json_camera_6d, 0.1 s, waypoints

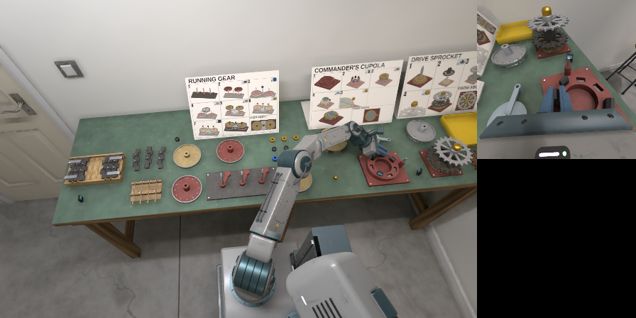R 648 -30 1257, 85 38 37, -14 83 -54, 11. Base. Camera 1127, -3 -53 -84
{"arm": {"position": [0.648, -0.030, 1.257], "rotation": [0.514, -0.405, -0.756, -0.136, 0.832, -0.537], "gripper": 0.011}, "base": [0.000, 0.000, 0.000]}

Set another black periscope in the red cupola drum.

{"arm": {"position": [0.649, -0.026, 1.264], "rotation": [0.520, -0.398, -0.756, -0.135, 0.836, -0.532], "gripper": 0.000}, "base": [0.001, 0.000, 0.000]}
